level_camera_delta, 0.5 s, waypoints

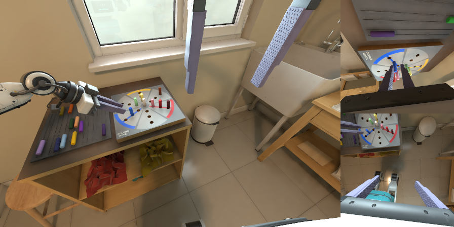R 105 127 210, 0 100 0, 99 0 15, 128. L -216 373 402, 52 74 41, -55 -8 83, 24. Base. Camera 451, 0 71 70, 100 0 0

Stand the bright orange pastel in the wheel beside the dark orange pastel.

R499500500 L370475518521564578500 B500500500
